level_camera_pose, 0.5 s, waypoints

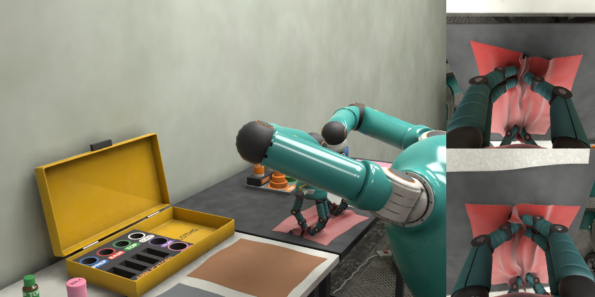R 320 581 1523, 2 100 -2, 82 -3 -58, 1, tips 0 -11 144, 12 8 146, -12 7 146. L 223 580 1384, -2 100 1, -81 -2 59, 9, tips 0 14 145, 12 -13 146, -12 -13 146. Base. Camera 597, -1 24 97, 100 3 0
R580645631502600498582497442001t500500500i500500500m500500500 L556645596498600501419498559009t500500500i500500500m500500500 B500500500

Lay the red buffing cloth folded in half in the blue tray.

R580645631503600498582497442004t500498501i500501500m500501501 L557645595497600502419496559032t500510501i500484501m500484501
